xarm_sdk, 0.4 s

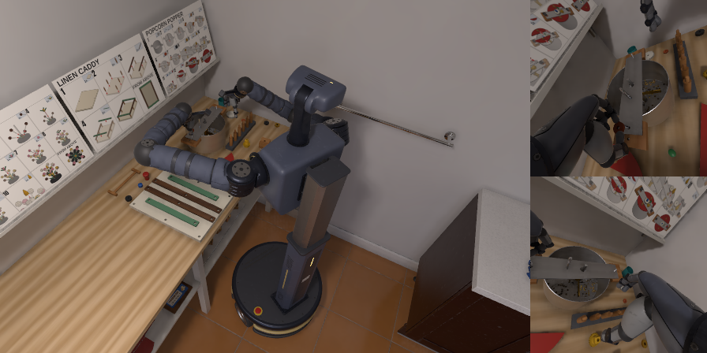R 580 -50 1093, 0 0 -100, 100 -9 0, 82, tips 15 -2 124, 24 95 125, 6 96 126, -10 40 66, -21 39 60. L 605 161 1027, -3 1 -100, -90 44 3, 8, tips 17 -31 106, 18 -63 108, 6 -45 64, -10 -42 58, -22 -41 52. Base. Camera -547 626 2090, 51 -42 -75, -58 -81 7
right.set_servo_cartesian([579.7, -49.9, 1093.0, -179.8, -0.2, 84.8])
right.set_gripper_position(729)
right.move_thumb(14.7, -1.9, 124.3)
right.move_index(23.6, 95.1, 125.4)
right.move_middle(6.0, 95.7, 125.8)
right.move_ring(-9.7, 40.5, 66.4)
right.move_little(-21.5, 38.7, 59.9)
left.set_servo_cartesian([604.9, 161.2, 1027.4, 178.1, -0.1, -116.3])
left.set_gripper_position(71)
left.move_thumb(17.5, -30.7, 106.3)
left.move_index(18.2, -62.7, 108.3)
left.move_middle(6.4, -44.7, 64.0)
left.move_ring(-10.4, -41.6, 57.7)
left.move_little(-21.5, -41.0, 52.1)
base.move(0.0, 0.0, 0.0)

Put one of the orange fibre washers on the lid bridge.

right.set_servo_cartesian([579.3, -49.9, 1093.0, -179.8, -0.3, 84.9])
right.move_thumb(14.9, -1.9, 124.3)
right.move_middle(6.0, 95.8, 125.8)
right.move_little(-21.1, 39.2, 59.5)
left.set_servo_cartesian([618.7, 157.2, 1014.1, 178.0, -0.2, -117.7])
left.set_gripper_position(0)
left.move_thumb(17.2, -33.3, 104.6)
left.move_index(18.8, -59.1, 106.1)
left.move_middle(6.4, -44.8, 64.0)
left.move_ring(-10.6, -41.8, 57.6)
left.move_little(-20.9, -40.6, 52.2)
base.move(0.1, 0.0, 0.0)
